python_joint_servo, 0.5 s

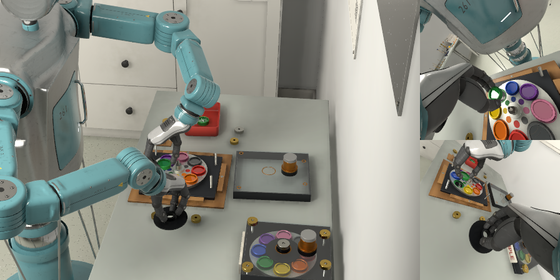R joints 82 74 -82 120 88 -49 -11, 446 -248 93, 0 0 -100, 58 81 0, 22, tips 15 29 124, 24 65 125, 6 66 125. L joints 92 9 -94 80 120 -79 -86, 395 -29 76, 1 0 -100, 88 47 1, 30, tips 15 -24 124, 24 -70 125, 6 -69 125. Torso joints 268. Base. Camera 690 -1465 1150, -10 82 -57, 99 12 -1
right.servo_j([1.428, 1.286, -1.429, 2.097, 1.530, -0.847, -0.183])
right.gripper.move(0.022)
right.move_thumb(0.015, 0.029, 0.124)
right.move_index(0.024, 0.065, 0.125)
right.move_middle(0.006, 0.066, 0.125)
left.servo_j([1.601, 0.156, -1.638, 1.389, 2.102, -1.387, -1.507])
left.gripper.move(0.030)
left.move_thumb(0.015, -0.024, 0.124)
left.move_index(0.024, -0.070, 0.125)
left.move_middle(0.006, -0.069, 0.125)
torso.move(0.268)
base.move(0.000, 0.000, 0.000)

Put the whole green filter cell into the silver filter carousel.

right.servo_j([1.426, 1.285, -1.431, 2.095, 1.529, -0.843, -0.185])
right.gripper.move(0.007)
right.move_thumb(0.016, 0.033, 0.123)
right.move_index(0.024, 0.061, 0.125)
right.move_middle(0.006, 0.065, 0.125)
left.servo_j([1.577, 0.122, -1.644, 1.362, 2.095, -1.406, -1.561])
left.gripper.move(0.016)
left.move_thumb(0.016, -0.030, 0.123)
left.move_index(0.023, -0.067, 0.124)
left.move_middle(0.006, -0.067, 0.124)
torso.move(0.269)
